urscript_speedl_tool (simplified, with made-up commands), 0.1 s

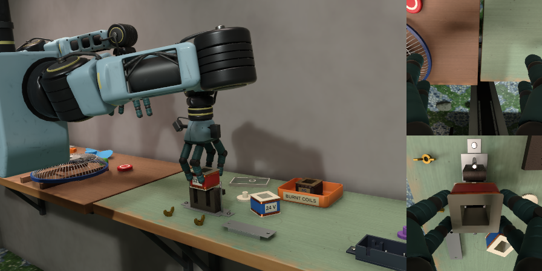R -15 273 971, 0 100 0, 66 0 75, 51, tips 19 -32 130, 19 35 131, -19 35 131, -19 -32 131. L -228 141 1222, 0 100 0, 75 0 -66, 112, tips 19 66 131, 19 -66 131, -19 -66 131, -19 66 131. Base. Camera 367, -1 18 98, 100 6 0

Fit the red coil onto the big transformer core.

right: speedl(in_tool([0.001, -0.011, 0.010, 0.04, -0.08, 0.09]), a=5)
right: rq_move(174)
right: set_thumb([0.000, 0.000, 0.000])
right: set_index([0.000, 0.000, 0.000])
right: set_middle([0.000, 0.000, 0.000])
right: set_ring([0.000, 0.000, 0.000])
left: speedl(in_tool([0.000, 0.000, 0.000, 0.00, 0.00, 0.00]), a=5)
left: rq_move(0)
left: set_thumb([0.000, 0.000, 0.000])
left: set_index([0.000, 0.000, 0.000])
left: set_middle([0.000, 0.000, 0.000])
left: set_ring([0.000, 0.000, 0.000])
set_base([0.000, 0.000, 0.00])
